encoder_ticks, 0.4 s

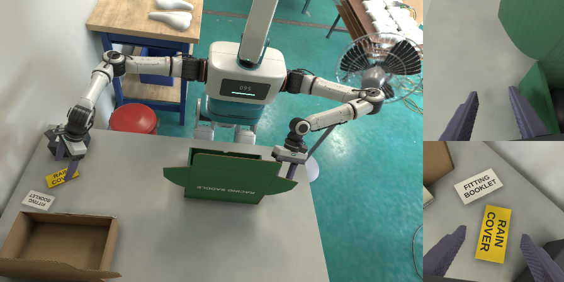R joints 125 80 -124 79 -107 73 51, 493 -678 862, 31 -39 -87, -78 -63 0, 90. L joints 121 51 -119 130 -118 60 97, 501 165 871, 63 -13 -76, 6 -97 22, 51. Torso joints 216. Base. Camera 952 -206 1781, -58 8 -81, -3 99 12
3472,2957,642,2943,827,2875,2631,90,3429,2628,698,3532,706,2735,3154,51,216,0,0,2048

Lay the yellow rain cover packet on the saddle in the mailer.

3414,2926,630,2889,840,2820,2661,86,3429,2628,698,3532,706,2735,3154,51,216,0,0,2048
